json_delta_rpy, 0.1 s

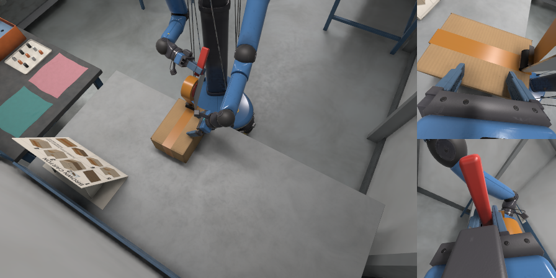R 378 -70 286, 60 79 -12, 62 -36 70, 26. L 576 -115 133, -26 -67 -70, -93 36 0, 94. Base. Camera 1181 3 1239, -43 -4 -90, 1 100 -5

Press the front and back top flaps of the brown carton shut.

{"right": {"position": {"x": -6.7, "y": 4.5, "z": -5.1}, "rotation": {"roll": -1.2, "pitch": -2.3, "yaw": 0.3}, "grip": 0.00}, "left": {"position": {"x": -0.1, "y": 0.1, "z": -0.3}}}
